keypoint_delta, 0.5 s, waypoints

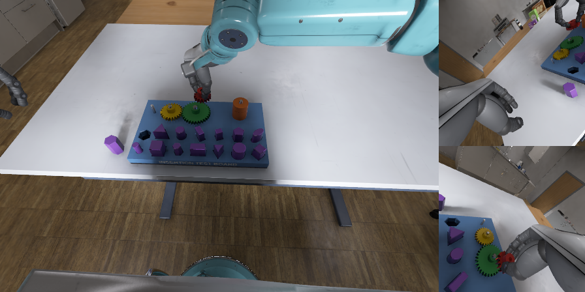R -45 309 371, 0 100 0, -55 0 84, 15, tips 15 32 124, 21 62 125, 4 62 125. L -420 267 274, 0 100 0, -16 0 -99, 20, tips 15 -29 124, 21 -64 125, 4 -65 126. Camera 427, 0 83 55, 100 0 0

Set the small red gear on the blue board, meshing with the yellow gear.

R378514506493499515504499488t501516495i499490497m501495498 L500500500501501505500500496t500499500i500501500m500500500
